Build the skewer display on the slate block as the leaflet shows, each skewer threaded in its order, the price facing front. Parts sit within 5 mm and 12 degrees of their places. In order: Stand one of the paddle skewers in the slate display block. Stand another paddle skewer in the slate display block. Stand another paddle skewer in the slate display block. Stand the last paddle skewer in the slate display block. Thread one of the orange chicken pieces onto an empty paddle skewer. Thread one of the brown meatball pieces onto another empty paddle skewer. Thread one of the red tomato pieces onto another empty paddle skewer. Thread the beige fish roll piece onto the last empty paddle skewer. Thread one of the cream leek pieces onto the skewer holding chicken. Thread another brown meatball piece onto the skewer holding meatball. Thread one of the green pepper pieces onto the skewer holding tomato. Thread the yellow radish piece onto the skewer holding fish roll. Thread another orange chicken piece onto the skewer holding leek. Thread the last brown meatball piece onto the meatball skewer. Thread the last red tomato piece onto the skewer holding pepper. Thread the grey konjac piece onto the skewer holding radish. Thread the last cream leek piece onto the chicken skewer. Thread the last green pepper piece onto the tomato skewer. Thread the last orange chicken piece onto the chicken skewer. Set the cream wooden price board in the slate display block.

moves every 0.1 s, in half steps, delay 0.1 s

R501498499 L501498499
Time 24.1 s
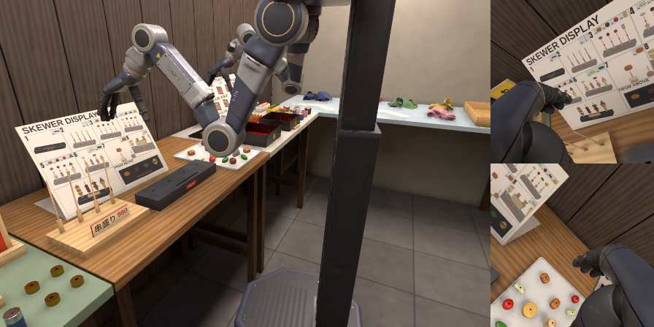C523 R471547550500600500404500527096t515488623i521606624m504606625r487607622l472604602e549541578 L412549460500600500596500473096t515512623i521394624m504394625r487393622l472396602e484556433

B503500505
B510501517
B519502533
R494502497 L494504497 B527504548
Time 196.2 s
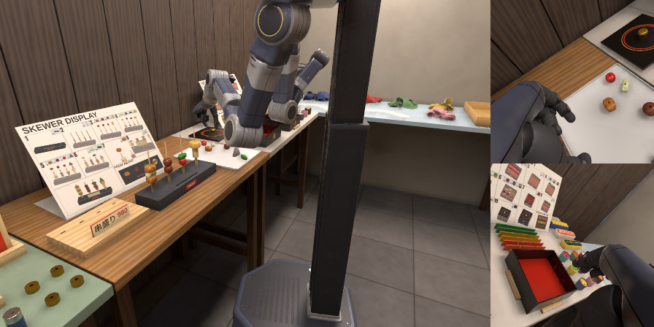C523 R562558625491594533476466591096t515488623i521606624m504606625r487607622l472604602e535564540 L463582555517596520578499437027t515482624i515424626m507456574r490459566l479461559e494557455

L532534587504506499500
L532538587504506499500
L530544582504504499500
L528552574504504499500
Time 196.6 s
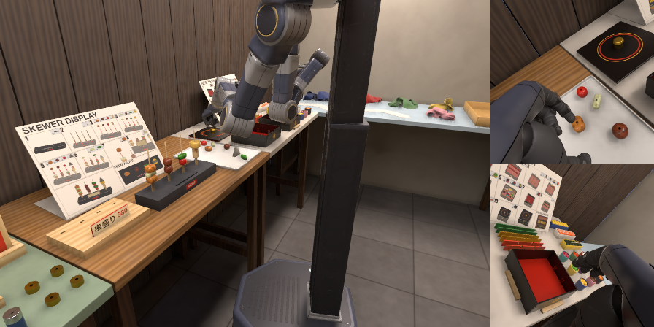C523 R562558625491594533476466591096t515488623i521606624m504606625r487607622l472604602e535564540 L470591574519596521575500434027t515482624i515424626m507456574r490459566l479461559e491552468

L521562555504504499500
L514564534504502499500
L506548514
L500528500
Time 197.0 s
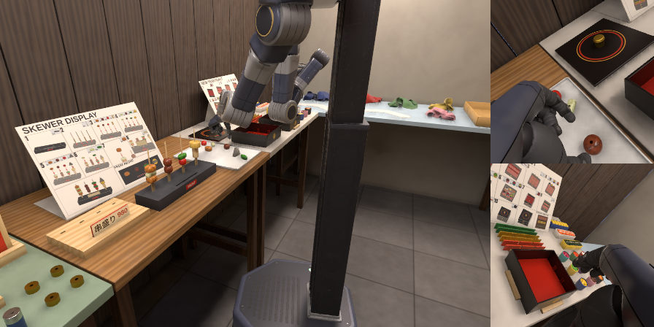C523 R562558625491594533476466591096t515488623i521606624m504606625r487607622l472604602e535564540 L473604583521595522574500433027t515482624i515424626m507456574r490459566l479461559e492548475

L499512496
L501504496
hold
hold
hold
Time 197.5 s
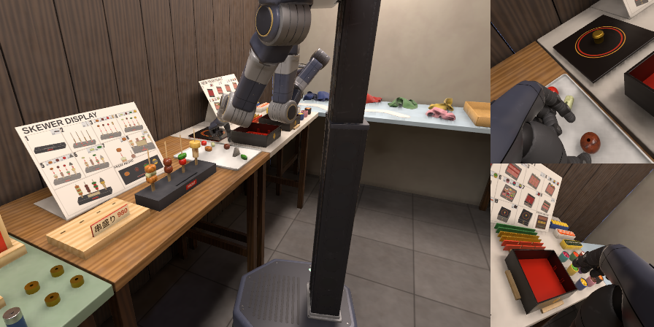C523 R562558625491594533476466591096t515488623i521606624m504606625r487607622l472604602e535564540 L473606583520595523574500433027t515482624i515424626m507456574r490459566l479461559e493548475

hold
hold
L500498494
hold
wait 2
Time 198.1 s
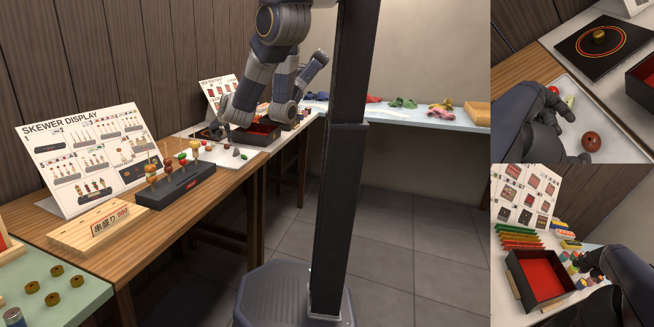C523 R562558625491594533476466591096t515488623i521606624m504606625r487607622l472604602e535564540 L473606582520595523574500433027t515482624i515424626m507456574r490459566l479461559e492549475

L504506501
L508512506500502500500
L510520507
L510526507
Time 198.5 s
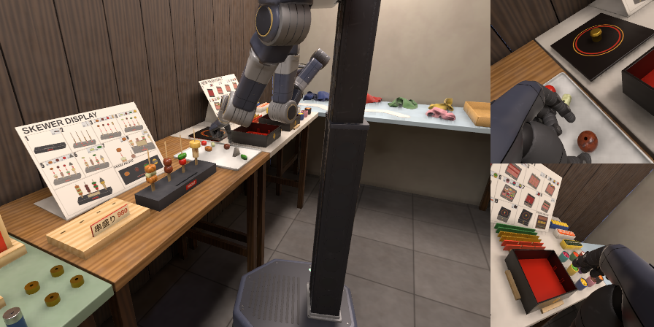C523 R562558625491594533476466591096t515488623i521606624m504606625r487607622l472604602e535564540 L474608584521595523573500432027t515482624i515424626m507456574r490459566l479461559e493548476

L507528504
L503526500t500496500i500505500
L500522497t500488500i500512500
L501516496t500488500i500513500
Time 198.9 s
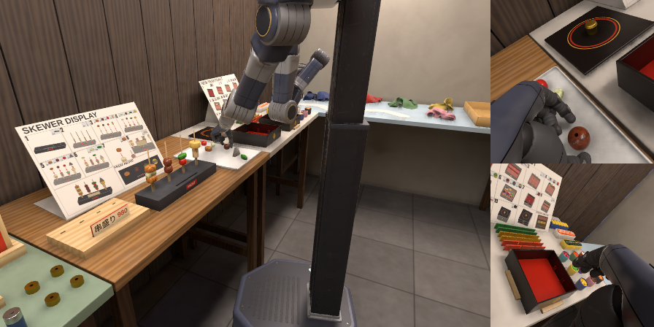C523 R562558625491594533476466591096t515488623i521606624m504606625r487607622l472604602e535564540 L475614585521595522573500432024t515480624i515427626m507456574r490459566l479461559e494546479

L501508499t500490500i500506500
Lt500500499i500503499
Lt500497499i501507498m500500499r500500499l500500499
Lt501495498i502510497m500500497r500500497l500500497
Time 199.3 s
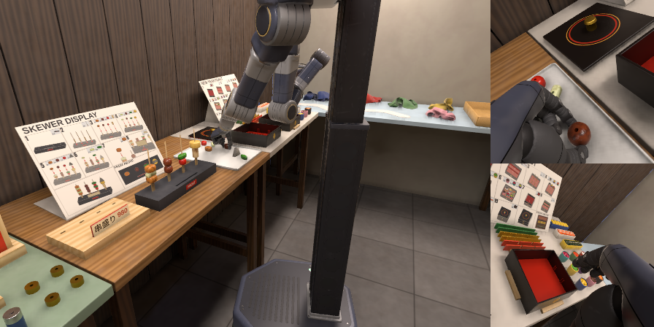C523 R562558625491594533476466591096t515488623i521606624m504606625r487607622l472604602e535564540 L475616585521595523573500432013t515474624i515435625m507456574r490459566l479461559e494546480

Lt501496499i501504499
Lt501494499i501504499m500500497r500500497l501500497
Li500504499m500500497r500500497l501499498
Lm500500497l500499498
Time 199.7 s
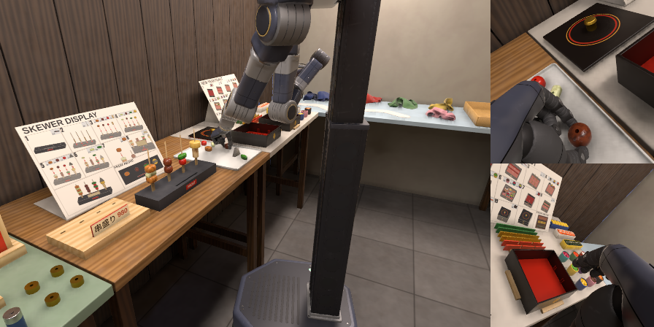C523 R562558625491594533476466591096t515488623i521606624m504606625r487607622l472604602e535564540 L475616585521595523573500432013t515473624i516436625m507456570r490460562l479460556e494546480

hold
Lm500500498r499499499
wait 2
L503486497
L501470496
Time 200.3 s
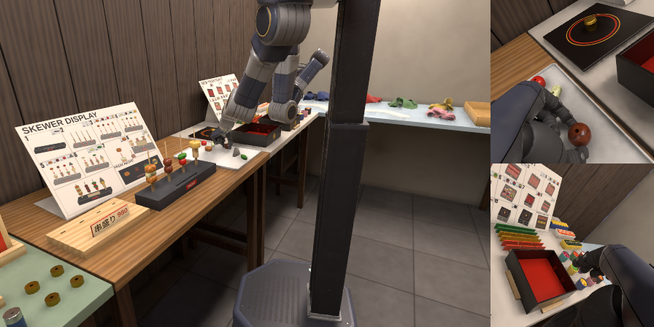C523 R562558625491594533476466591096t515488623i521606624m504606625r487607622l472604602e535564540 L475616585521595523573500432013t515473624i515436625m507456567r490459560l478460554e494546480

L499454493
L494440489
L485430470
L472428449i501506499r500500499
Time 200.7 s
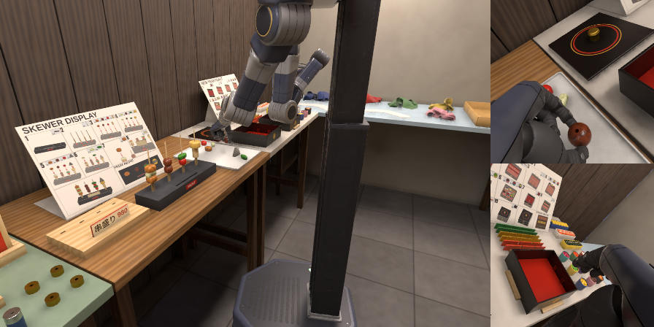C523 R562558625491594533476466591096t515488623i521606624m504606625r487607622l472604602e535564540 L474605583521595523573500432013t515473624i515436625m507456567r490459560l478460554e493549473

L464434432t500493498i501507498m499500499r500499498l500500499
L458442423t500492498i501508498m500499498l500499498
L457446419t500490498i501509498m500500497r500499498
L457448419t501489498i501510498m500500497r500499498l500499498e495516449
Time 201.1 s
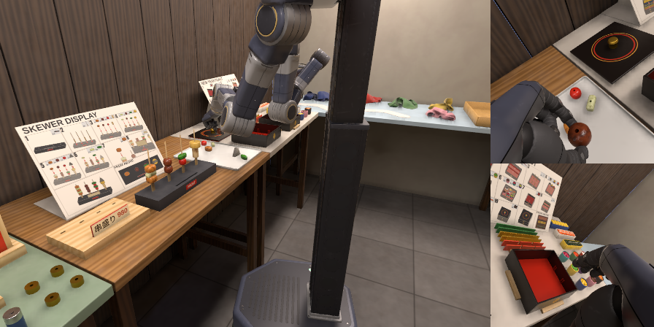C523 R562558625491594533476466591096t515488623i521606624m504606625r487607622l472604602e535564540 L465591568520595523574501432012t515473624i515436625m507456566r490458558l478459553e492555460

L456452418i502511497m500499498r500499498
L456454418499500499500
L456452418
L454452416
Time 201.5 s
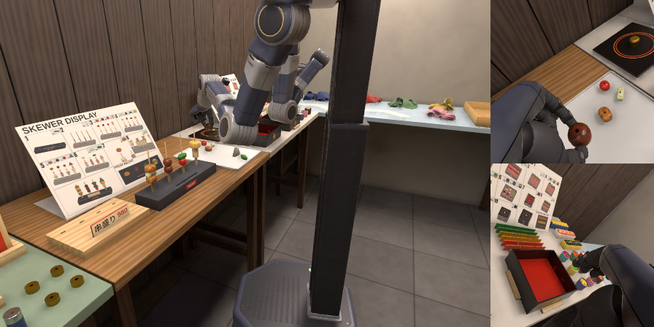C523 R562558625491594533476466591096t515488623i521606624m504606625r487607622l472604602e535564540 L457582553521595523574500433012t515473624i515436625m507455563r490457556l478458551e492557453

L454456416
L454458413
L457464410
L459470406
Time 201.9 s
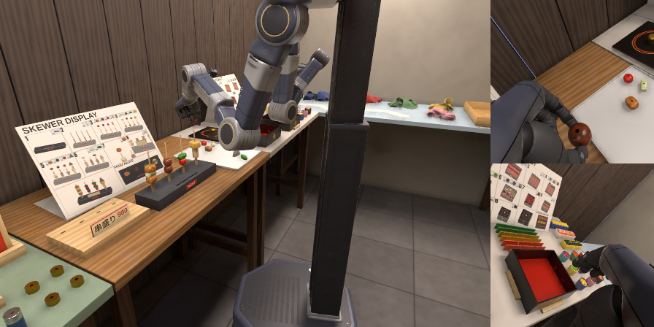C523 R562558625491594533476466591096t515488623i521606624m504606625r487607622l472604602e535564540 L445571532521595523574500433012t515473624i516436625m507455563r490457556l478458551e493559445

L461478403
L466484402
L467490401t502489497i501510497
L468494399
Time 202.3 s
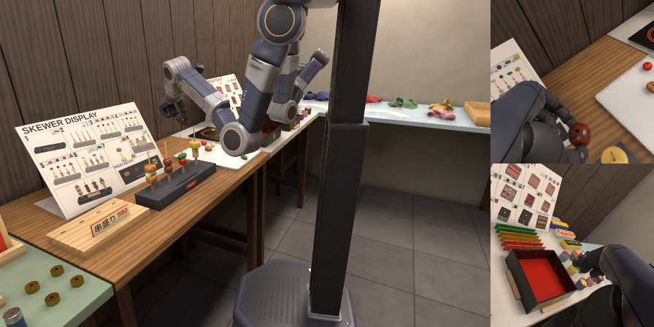C523 R562558625491594533476466591096t515488623i521606624m504606625r487607622l472604602e535564540 L438567514521595523574500433012t515473624i516436625m507455563r490457556l478458551e495560441

L468498399
L470498401t501493498i501507498
L471498405t500496499i500504499m500501501l501500500
L475498415m500501502r500501501l501501501
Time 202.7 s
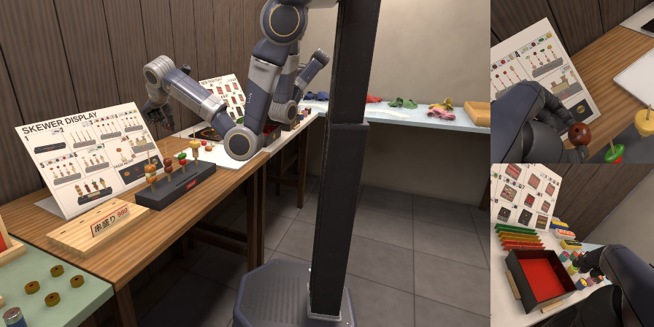C523 R562558625491594533476466591096t515488623i521606624m504606625r487607622l472604602e535564540 L430566490521595523574500433013t515473624i515436625m507455563r490457556l478458551e496561436

L482498439m500501502r500501502l501501502
L490498465m500500502r500501502
L497500483
hold
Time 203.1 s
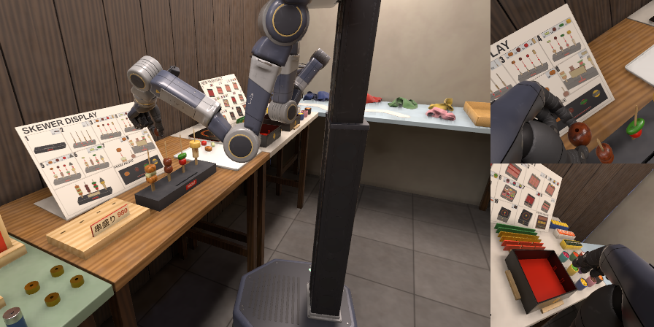C523 R562558625491594533476466591096t515488623i521606624m504606625r487607622l472604602e535564540 L426566478521595523574500432013t515473624i515435625m507456565r490458558l479459553e495560434

hold
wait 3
L501498501
hold
hold
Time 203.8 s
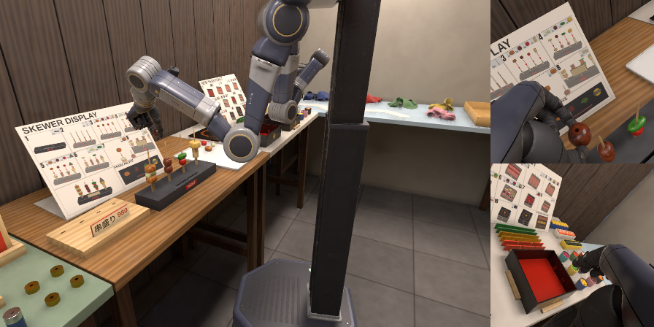C523 R562558625491594533476466591096t515488623i521606624m504606625r487607622l472604602e535564540 L426566478521595523574500432013t515473624i515435625m507456566r490458559l479459553e495560434

hold
L506502503501500501500
L510504507503500503500
L517504511504500504500
L520506514507500504500
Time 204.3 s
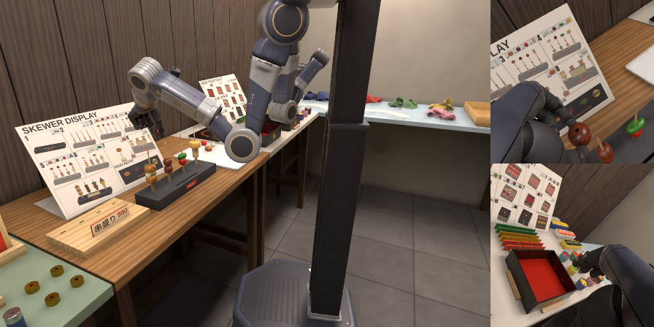C523 R562558625491594533476466591096t515488623i521606624m504606625r487607622l472604602e535564540 L426566479520595523574501433013t515473624i515435625m507456566r490458559l479459553e496561434

L515506513506500503500
L511504509503500503500
L507504504
L503508500
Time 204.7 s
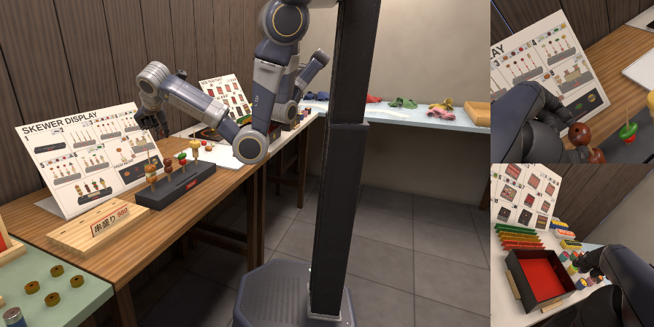C523 R562558625491594533476466591096t515488623i521606624m504606625r487607622l472604602e535564540 L430568482518595527574505433013t515473624i515435625m507456566r490458559l479459553e501562435

L501510499
L501510499
L503512497
L503514497
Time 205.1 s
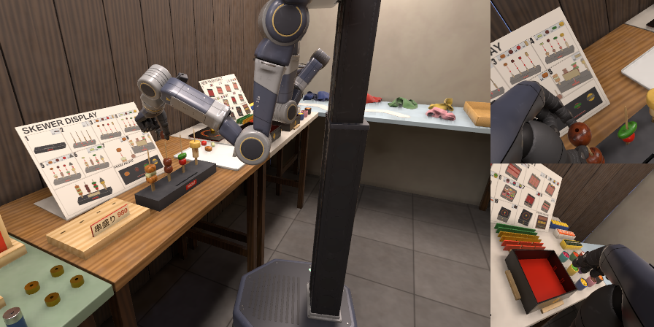C523 R562558625491594533476466591096t515488623i521606624m504606625r487607622l472604602e535564540 L430570483518595527574505433013t515473624i515435625m507456566r490458559l479459553e503562435

L501514499
L501516499
L501522499
L501528499
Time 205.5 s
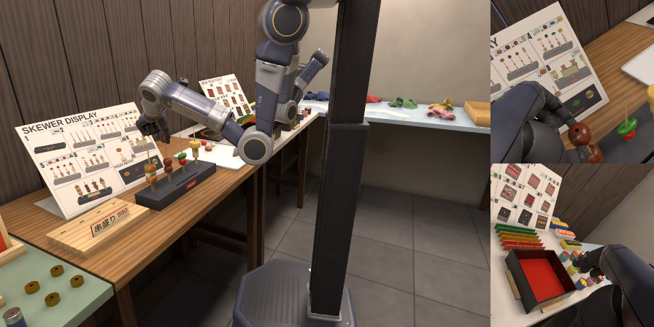C523 R562558625491594533476466591096t515488623i521606624m504606625r487607622l472604602e535564540 L430574482518595527574505433013t515473624i515435625m507456566r490458559l479459553e505563435

L504538499
L501546499
L501542499
L501530499
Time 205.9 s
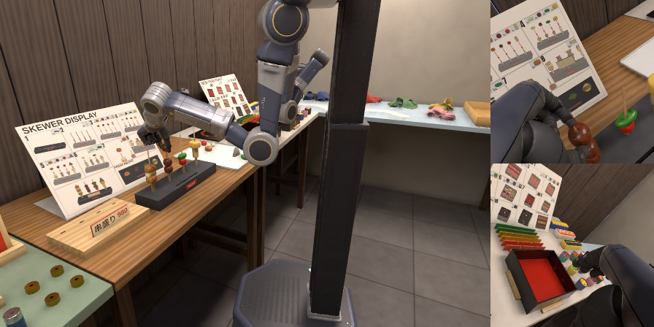C523 R562558625491594533476466591096t515488623i521606624m504606625r487607622l472604602e535564540 L430582482518595527574505433013t515473624i515435625m507456566r490458559l479459553e508563436

L503516497
L503506500t500496499i501504499m500500501r500500501
L503500500t500499500i500501500r500500501
Lt500501500i500499500m500500499r500500499
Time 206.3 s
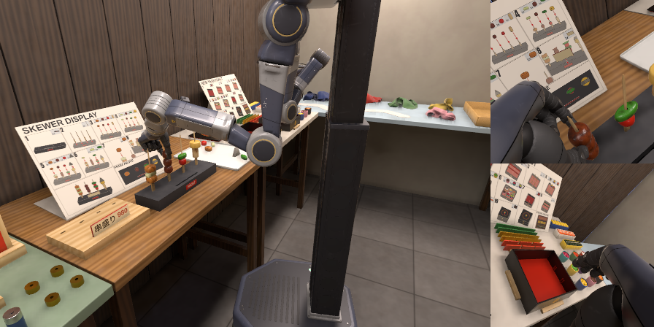C523 R562558625491594533476466591096t515488623i521606624m504606625r487607622l472604602e535564540 L430586482518595527574505433013t515473624i515435625m507456566r490458559l479459553e510563436

Lt500502500i500498500m500500499r500500499
Lt500503500i500497500
Lt500504500i500496500
Lt500506500i500492500m500501503r500501503l500501502
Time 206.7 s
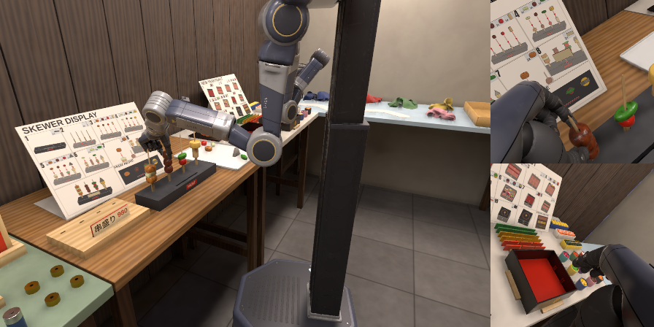C523 R562558625491594533476466591096t515488623i521606624m504606625r487607622l472604602e535564540 L430586482518595527574505433016t515475624i515433626m507456565r490458559l479459553e510563436

L501500499m499500506r500501505l500501504
Li500496500m499500506
Lm500500505r500500504l501501504
Lm500500502
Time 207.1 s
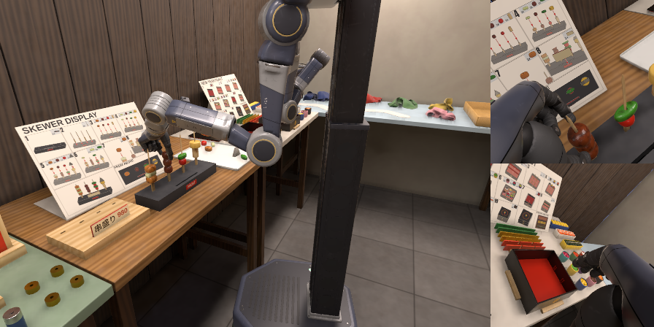C523 R562558625491594533476466591096t515488623i521606624m504606625r487607622l472604602e535564540 L430586482518595527574505433025t515481624i515425626m506456571r490459563l478460557e510563436

Lm500500502r500500502
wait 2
Rm500499500
Ri498500500m500485500r500492501l500499501
Ri496500500m500453485r500462496l502480507
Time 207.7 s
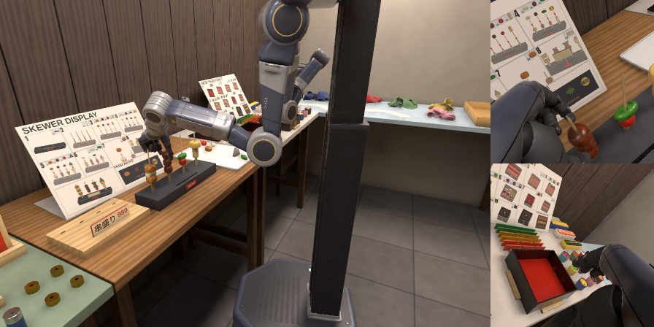C523 R562558625491594533476466591096t515488623i521606624m504602625r488605622l472604602e535564540 L430586482518595527574505433026t515481624i515425626m506456574r490459566l479461559e510563436

Ri495500500m501445465r502438471l505448498
Rm502460454r502448450l507438471
Ri498500500m502484465r503476452l505461452
Rr501496474l502488463
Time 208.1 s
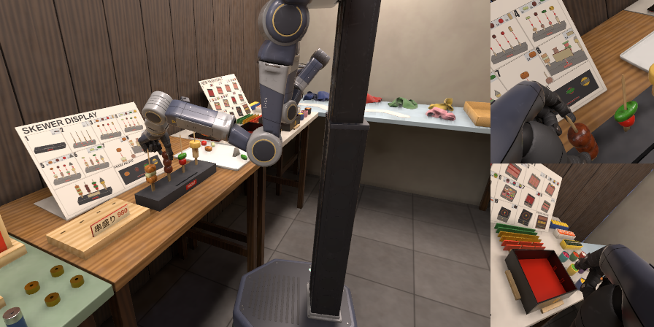C523 R562558625491594533476466591072t515488623i516604624m506545580r490540575l479538577e535564540 L430586482518595527574505433026t515481624i515425626m506456574r490459566l479461559e510563436

Rl500501484
Rr500500498
Rr500500499l501500498
Rl500500498 Le499500490
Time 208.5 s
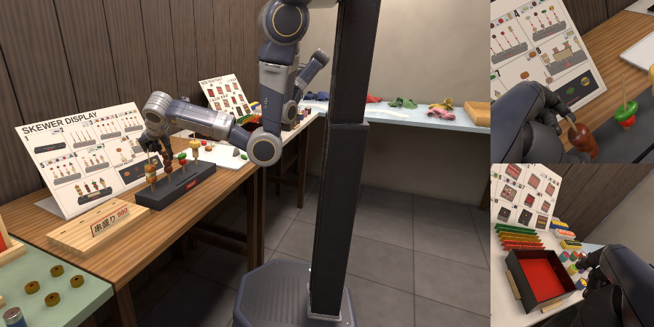C523 R562558625491594533476466591072t515488623i515606624m506544574r490540567l479539561e535564540 L430586482518595527574505433026t515481624i515425626m506456574r490459566l479461559e510563436

hold
Le497498483
hold
R497502497t500507502i500493502 L500494497e496498487
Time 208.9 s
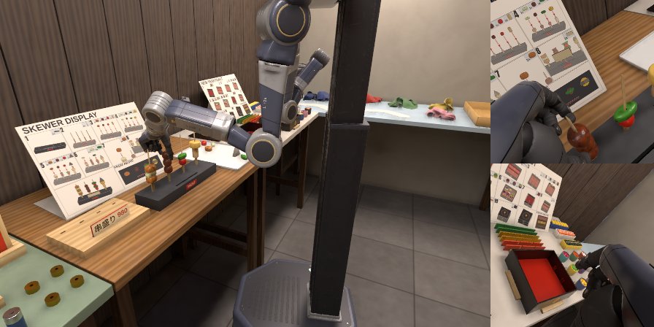C523 R562558625491594533476466591072t515488623i515606624m506544574r490540566l478539559e535564540 L430586482517595527574505433026t515481624i515425626m506456574r490459566l479461559e509563433

R486506494499500501500t500512502i500489502 L501482499e492498489
R466512491496502501500t500511501i500488501 L500462494
R442522487494502503500t500511500i500489500 L499442496
R424528482493504504500t500509499i500490499e501488412 L497430494
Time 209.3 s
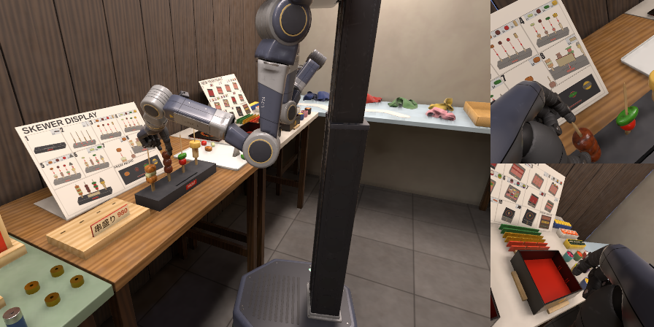C523 R555561623490595530477468592051t515501625i515591626m506544574r490540566l478539559e533563532 L429579482517595527574506433026t515481624i515425626m506456574r490459566l479461559e506563430

R414532478493504504500t500510500i500489500 L500426492500498500500
R410534476491504503500t500511500i500488500 L509432480499490501500
R408536478490504504500t500511500i500495500 L523446458496478504500
R407536479491504506500t500508500i500495500 L535468435493470507500
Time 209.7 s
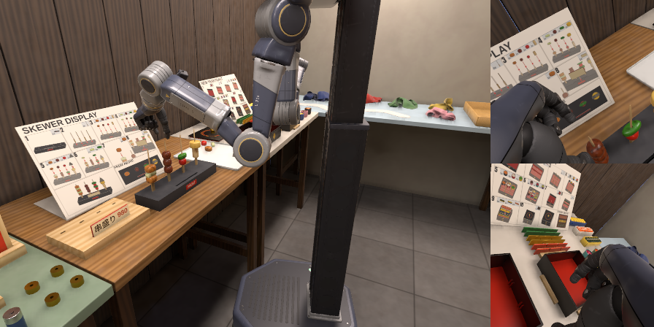C523 R534569619489596524481474595032t515514625i515578625m506544574r490540566l478539559e537559514 L431565477513595527579506439026t515481624i515425626m506456574r490459566l479461559e504562430

R407536479491504506500t500503499i500493499m500500499r500500499 L543492421493466507500
R405534478491504506500t500499500i500498500m500499500r500500499 L549510413491466506500
R405536478491504506500t500504499i500495499 L549520407491468506500
R407536479490504504500t501515498i501487498m500500498r500501498l501501498e507500499 L549524407491470506500
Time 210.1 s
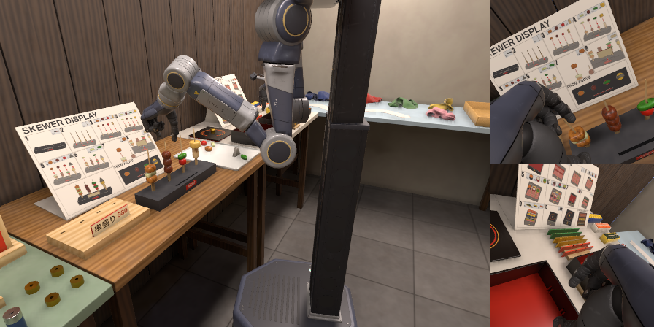C523 R513577614486597518485480597026t515518624i515573625m506543574r490540565l478539559e542556507 L440565458502597523592508461026t515481624i515425626m506456574r490459566l479461559e523564437

R407536479490504504500t500502500i500498500m500501500r500500501l501500500 L550522409491468506500
R407536479491506506500t499496501i499506501r500500501 L552522407491468506500
R407536479491504506500 L553520409491468506500
R407534479490504504500t500497500 L555518410491468506500
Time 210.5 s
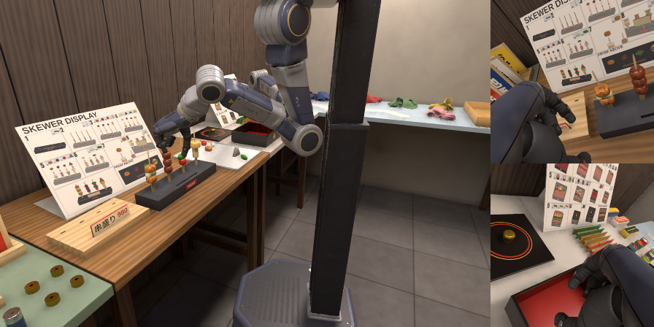C523 R492585609483598512489486598024t515520624i515573625m506544574r490540566l479539559e543558512 L450570438492598518598511483026t515481624i515425626m506456574r490459566l479461559e539560452

R407534479490504504500 L556516411491470506500
R407536479491504506500 L560516413491470506500e512474567
R407536479491504506500 L562514414491470506500e497476565
R405536478490504504500 L564508417491470506500
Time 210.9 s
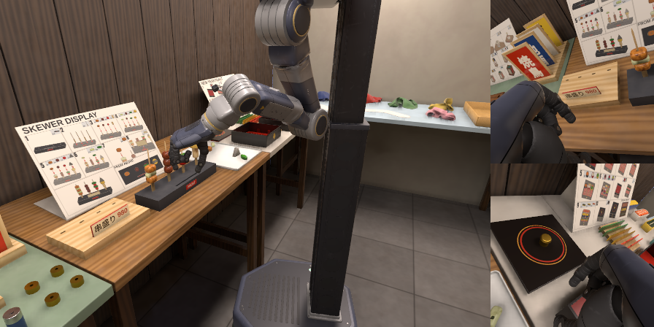C523 R474592605481598506492492599025t515519624i515575625m506544574r490540566l479539559e543561522 L461573421485598510599514503026t515481624i515425626m506456574r490459566l479461559e543555462

R407534479490504504500 L569504419491468506500
R415534479491504506500 L573500423493468504500
R431534484493504504500 L576494426493468504500
R453534490494502503500 L577490427493470507500e464504515
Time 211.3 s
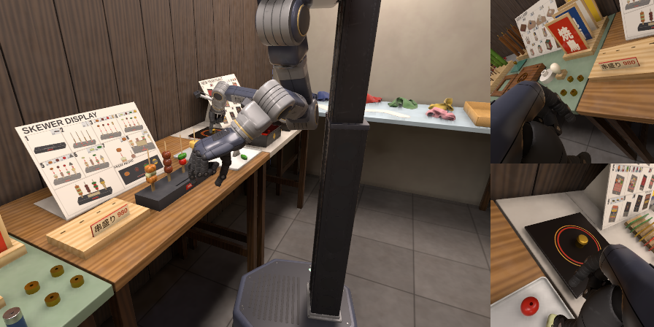C523 R452601600478598500495499600025t515519624i515575625m506544574r490540566l479539559e539564548 L478573401479598499594520528026t515481624i515425626m506456574r490459566l479461559e539552473

R480530494 L578488429493470507500e459510504
R497522497 L580488430493470504500e462516490
R503510497 L580490430493470504500e463520477
L578492429494470506500
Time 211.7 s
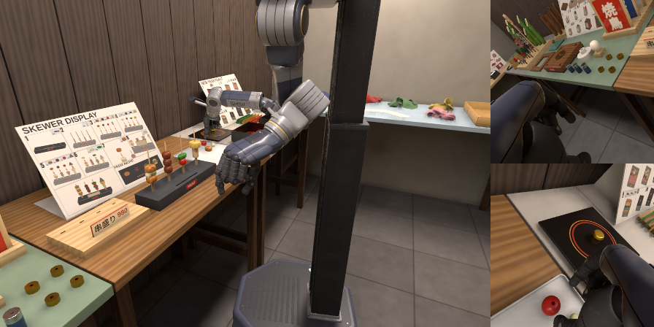C523 R450606599478598499495500600025t515519624i515575625m506544574r490540566l479539559e538563550 L495570385476596489584527547026t515481624i515425626m506456574r490459566l479461559e530555471

L578492429494472506500
L576494431493474504500
L570496434493474504500
L557496447496478504500
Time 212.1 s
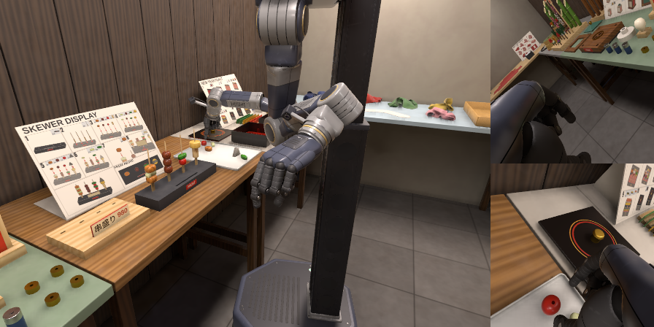C523 R450606599478597499495500600025t515519624i515575625m506544574r490540566l479539559e538563550 L509569372475595480573532560026t515481624i515425626m506456574r490459566l479461559e525559463

L540496464497486503500
L524498479497492500500
hold
hold
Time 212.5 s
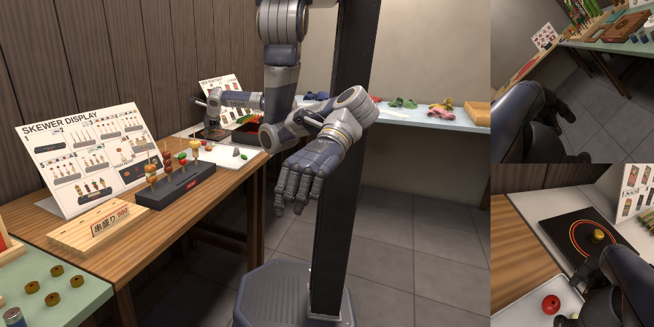C523 R450606599478597499495500600025t515519624i515575625m506544574r490540566l479539559e538563550 L516568364476594476566535566026t515481624i515425626m506456574r490459566l479461559e521562454

hold
hold
R496506499
R493512499
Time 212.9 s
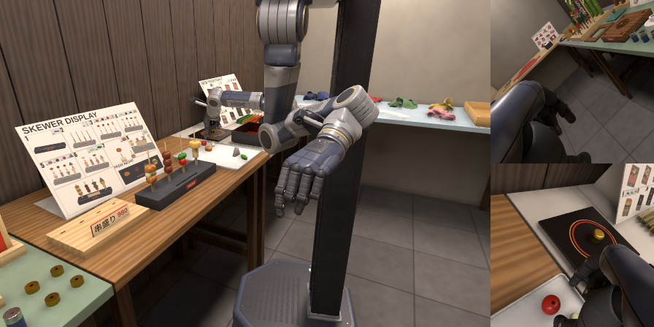C523 R450606599478597499495500600025t515519624i515575625m506544574r490540566l479539559e538563550 L516568364476594475566535566026t515481624i515425626m506456574r490459566l479461559e521562454

R489520500
R487526498
R493528499
R499526499t500504500i500496500e498498510
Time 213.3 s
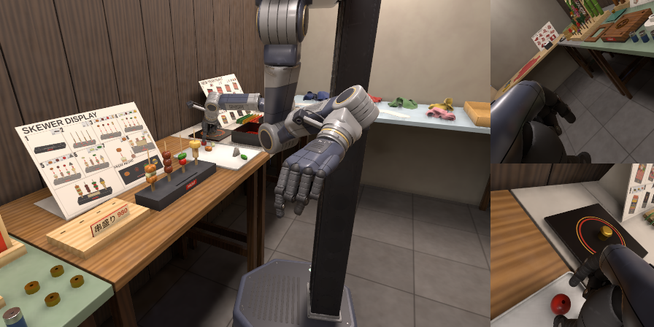C523 R447612599478598499495500600025t515519624i515575625m506544574r490540566l479539559e536563553 L516568365476594475566534566026t515481624i515425626m506456574r490459566l479461559e521562454

R500522500t500512500i500488500
R503516500
R501508499
Rt500502499i501496499m500499499
